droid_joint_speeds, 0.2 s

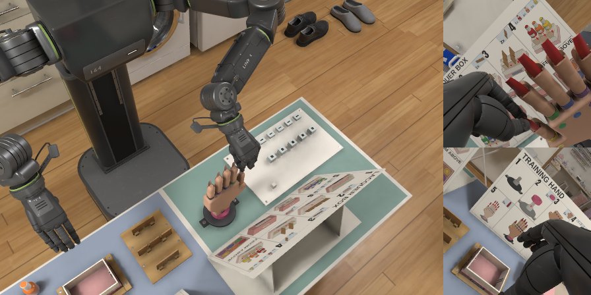R joints 129 81 -119 121 -105 66 -137, 480 -340 1045, 0 0 -100, 100 0 0, 81, tips 13 -10 103, 18 89 104, 3 90 105, -11 90 102, -24 88 86. L joints 103 33 -108 105 52 -68 85, 585 85 991, 13 1 -99, -99 -1 -13, 0, tips 13 -32 105, 14 -43 105, 5 -37 57, -9 -35 51, -18 -33 47. Torso joints 699. Base. Camera 921 -295 1880, -39 36 -85, 62 78 4

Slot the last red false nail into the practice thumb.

[0.00, 0.00, 0.00, 0.00, 0.00, 0.00, 0.00, 0.00, 0.000, 0.000, 0.000, 0.000, 0.000, 0.000, 0.000, 0.000, 0.000, 0.000, 0.000, 0.000, 0.000, 0.000, 0.000, -0.03, -0.03, 0.02, -0.11, 0.15, 0.02, -0.11, 1.00, 0.000, 0.000, 0.000, 0.000, 0.000, 0.000, 0.000, 0.000, 0.000, 0.000, 0.000, 0.000, 0.000, 0.000, 0.000, 0.000, 0.000, 0.000, 0.00]
